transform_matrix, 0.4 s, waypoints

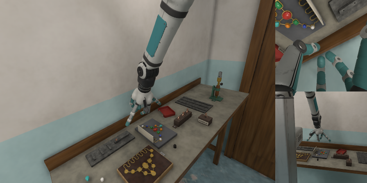R 707 -150 134, 36 -8 -93, 93 -5 37, 19, tips 0 -18 147, 113 -36 129, 11 14 147, -10 14 147, -113 -37 129. Base. Camera 274 262 501, 67 -63 -40, -71 -70 -9
matrix: 0.078 0.928 0.363 0.707 0.996 -0.054 -0.076 -0.150 -0.051 0.367 -0.929 0.134; gripper: 0.019; thumb: 0.000 -0.018 0.147; index: 0.113 -0.036 0.129; middle: 0.011 0.014 0.147; ring: -0.010 0.014 0.147; little: -0.113 -0.037 0.129
base: 0.000 0.000 0.000

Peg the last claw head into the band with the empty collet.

matrix: 0.253 0.967 0.029 0.734 0.967 -0.253 -0.003 -0.002 0.005 0.029 -1.000 0.084; gripper: 0.020; index: 0.113 -0.036 0.130; middle: 0.011 0.015 0.147; ring: -0.011 0.014 0.147; little: -0.113 -0.037 0.130
